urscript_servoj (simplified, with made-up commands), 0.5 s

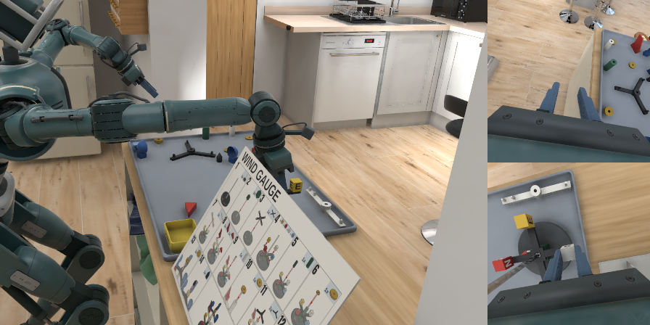R joints 113 49 -118 44 -70 79 -9, 601 -509 942, 26 0 -97, 1 -100 0, 23. L joints 137 69 -122 138 -110 70 72, 433 250 967, 68 0 -74, 0 -100 0, 36. Torso joints 268. Base. Camera 195 -1390 1450, 31 86 -41, 95 -32 4
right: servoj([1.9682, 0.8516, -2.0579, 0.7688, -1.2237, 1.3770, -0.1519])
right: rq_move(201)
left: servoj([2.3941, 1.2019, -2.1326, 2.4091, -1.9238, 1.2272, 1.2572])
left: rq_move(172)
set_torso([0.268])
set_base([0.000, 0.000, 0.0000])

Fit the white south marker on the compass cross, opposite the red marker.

right: servoj([1.9411, 0.8736, -2.0546, 0.8046, -1.2270, 1.3338, -0.1390])
right: rq_move(255)
left: servoj([2.3941, 1.2029, -2.1327, 2.4093, -1.9240, 1.2271, 1.2568])
